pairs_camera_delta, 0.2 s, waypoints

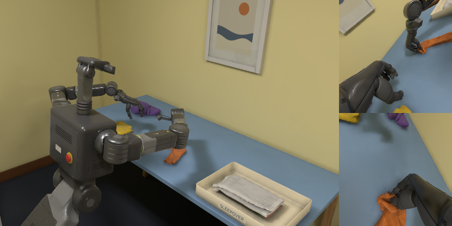R 26 178 1907, -5 98 20, 6 -19 98, 1, tips 15 36 125, 20 53 126, 1 50 127, -13 47 121, -28 49 109. L -205 17 1956, 14 90 42, -97 21 -12, 44, tips 15 -17 124, 21 -76 125, 4 -76 125, -13 -76 122, -28 -79 110. Base. Camera 1721, 3 -92 -40

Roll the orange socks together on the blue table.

R: position x=+1 y=-5 z=-3 rotation rx=+3.6 ry=+0.8 rz=-0.2 grip=-1 thumb thumb_x=+4 thumb_y=+36 thumb_z=-16 index index_x=-1 index_y=-19 index_z=-8 middle middle_x=+3 middle_y=-11 middle_z=-6 ring ring_x=+0 ring_y=+1 ring_z=+0 little little_x=+0 little_y=+0 little_z=+0 | L: position x=+0 y=+0 z=+0 grip=+1 thumb thumb_x=+0 thumb_y=+1 thumb_z=+0 index index_x=+0 index_y=+0 index_z=+0 middle middle_x=+0 middle_y=+0 middle_z=+0 ring ring_x=+0 ring_y=+0 ring_z=+0 little little_x=+0 little_y=+0 little_z=+0 | base forward=+0 left=+0 turn_left=+0.0
